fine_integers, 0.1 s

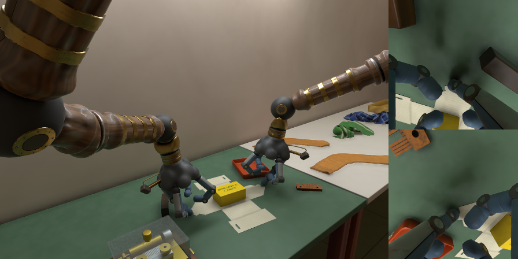R 635 15 18, -1 21 -98, -4 98 21, 13, tips 0 1 178, 35 0 132, 0 34 132, -34 0 132. L 514 311 17, -5 -21 -98, 21 95 -22, 15, tips 0 -1 178, 34 0 132, 0 -35 133, -34 0 132. Base. Camera -136 342 496, 95 -9 -31, -11 -99 -5
63533,1457,1753,708,-31183,-3255,1345,0,111,17850,3453,-11,13184,8,3416,13190,-3390,1,13187,51350,31058,1717,-3324,-30822,3373,1470,0,-52,17811,3400,-33,13179,11,-3482,13258,-3386,34,13249,0,0,0

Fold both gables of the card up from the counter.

63495,1463,1720,708,-31184,-3246,1651,0,-155,17959,3473,-16,13209,12,3442,13266,-3401,-4,13179,51398,30970,1714,-3321,-30823,3368,1674,0,228,17917,3412,-37,13171,13,-3483,13299,-3398,32,13241,3,-8,-5
